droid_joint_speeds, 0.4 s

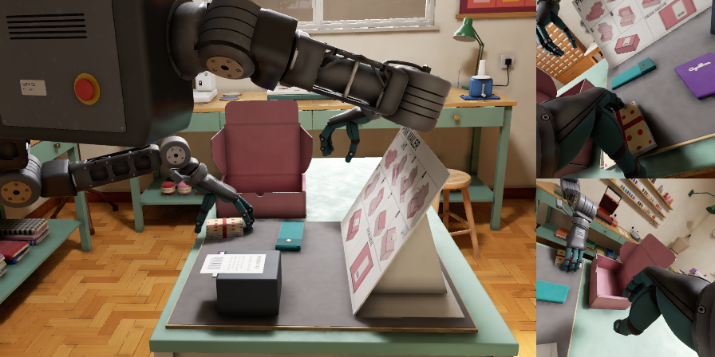R joints 49 58 -55 83 114 -65 -71, 551 -288 994, 4 17 -98, 20 96 18, 46, tips 15 17 125, 21 78 125, 4 77 125, -12 78 122. L joints 11 20 -53 109 24 -63 -6, 354 -52 841, 0 0 -100, -47 88 0, 96, tips 15 17 120, 21 -110 122, 4 -111 123, -13 -111 119. Torso joints 440. Base. Camera -751 -615 1362, 88 35 -31, 36 -93 -3

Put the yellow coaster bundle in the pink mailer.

[0.00, 0.00, 0.00, 0.00, 0.00, 0.00, 0.00, 0.53, 0.000, 0.000, 0.000, 0.000, 0.000, 0.000, 0.000, 0.000, 0.000, 0.000, 0.000, 0.000, 0.00, 0.01, 0.00, 0.01, 0.00, 0.00, 0.00, 0.06, 0.000, -0.028, 0.010, 0.000, 0.031, 0.009, 0.000, 0.032, 0.005, 0.000, 0.034, 0.006, 0.000, 0.000, 0.000, 0.000]
